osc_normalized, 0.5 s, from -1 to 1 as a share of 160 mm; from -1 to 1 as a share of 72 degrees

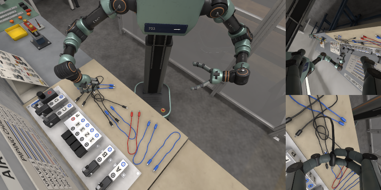R 380 -400 1000, -18 28 -94, -48 81 34, 7, tips 0 -14 129, 12 10 130, -12 10 130. L 302 187 1064, -23 -91 -35, 93 -10 -36, 126, tips 0 75 145, 12 -74 147, -12 -74 147. Base. Camera 869 -109 1780, -51 0 -86, -4 100 2

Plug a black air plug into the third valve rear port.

[0.133, -0.304, 0.634, 0.119, 0.144, -0.427, 1.00, 0.000, 0.023, -0.017, 0.000, -0.019, -0.012, 0.000, -0.012, -0.011, 0.000, -0.002, 0.000, 0.000, 0.000, 0.000, -1.00, 0.000, 0.000, 0.000, 0.000, 0.000, 0.000, 0.000, 0.000, 0.000, 0.000, 0.000, 0.000]
